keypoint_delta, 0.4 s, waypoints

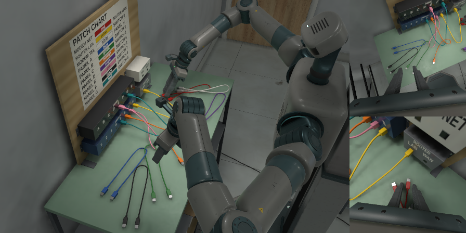R -22 1027 1318, -41 91 -11, -25 0 97, 31. L -29 795 692, -30 93 22, 58 -1 82, 36. Base. Camera 1054, 1 67 74, 100 -2 0

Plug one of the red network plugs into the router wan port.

R496511498499499501500500501 L500500500 B500500500
